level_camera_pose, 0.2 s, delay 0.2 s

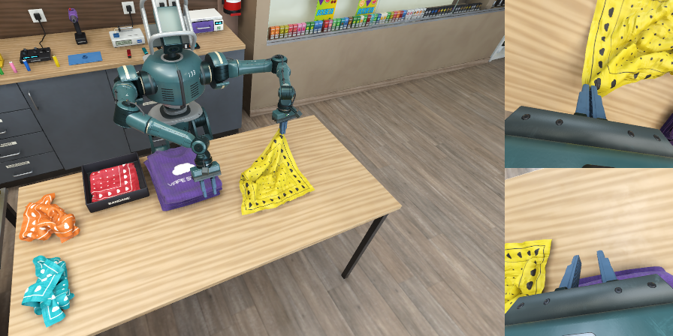R -119 975 797, 17 91 -37, -90 -1 -43, 31. L 207 952 1188, 5 99 -10, -87 -1 -50, 2. Base. Camera 1102, 4 72 70, 100 -6 0
R470744449517591463410499457031 L552738547505599490413499450002 B500500500

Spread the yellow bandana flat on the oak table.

L550746552503600492413499450000
